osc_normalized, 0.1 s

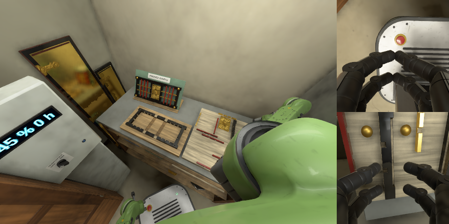R 237 -734 841, 12 12 -99, 75 65 16, 30, tips 19 -23 147, 18 23 147, -18 23 146, -18 -23 146. L 158 156 493, 0 0 -100, 0 -100 0, 0, tips 18 9 146, 18 -4 146, -18 -6 146, -18 7 146. Base. Head -22 50. Camera 101 -33 1502, 59 -24 -77, -38 -92 0

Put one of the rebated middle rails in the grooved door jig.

[-0.003, 0.002, 0.000, 0.000, 0.000, 0.000, 0.52, 0.000, 0.000, 0.000, 0.000, 0.000, 0.000, 0.000, 0.000, 0.000, 0.000, 0.000, 0.000, 0.000, 0.000, 0.000, 0.000, 0.000, 0.000, 1.00, 0.000, 0.000, 0.000, 0.000, 0.000, 0.000, 0.000, 0.000, 0.000, 0.000, 0.000, 0.000, 0.000, 0.000, 0.000, 0.000, 0.000]
